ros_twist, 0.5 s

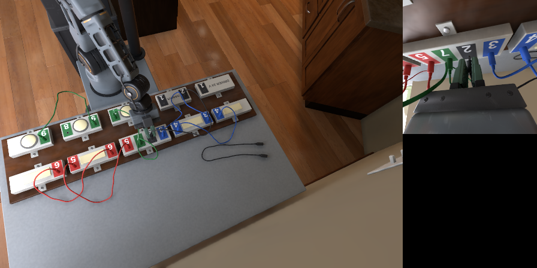R 403 84 58, 49 0 -87, 0 100 0, 11. Base. Camera 774 31 867, -33 26 -91, 41 91 11

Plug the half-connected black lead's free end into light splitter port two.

twist: {linear: {x: -0.002, y: -0.001, z: -0.018}, angular: {x: 0.00, y: 0.00, z: 0.00}}
gripper: {position: 0.000}
cmd_vel: {linear: {x: 0.000, y: 0.000}, angular: {z: 0.000}}
